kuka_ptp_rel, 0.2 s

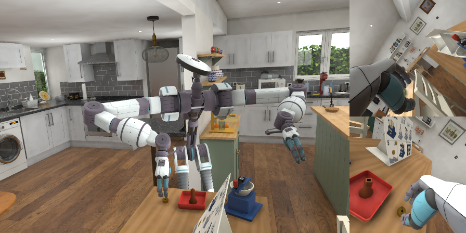R joints 120 72 -121 135 -145 73 -81, 558 -314 62, 0 0 -100, 93 -36 0, 38, tips 21 29 153, 33 87 154, 9 88 154. L joints 125 73 -113 123 17 -37 62, 744 299 229, 57 7 -82, -75 44 -49, 45, tips 22 -25 153, 34 -91 154, 9 -91 155. Torso joints 482. Base. Camera 1728 -460 691, -96 18 -20, 19 98 -5

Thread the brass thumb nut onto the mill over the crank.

R: PTP_REL {A1 -1.09, A2 -0.42, A3 -0.21, A4 -0.56, A5 -1.12, A6 -0.48, A7 0.69}
L: PTP_REL {A1 -0.01, A2 -0.03, A3 0.00, A4 -0.05, A5 0.01, A6 0.02, A7 0.00}
L: GRIP(45.6)
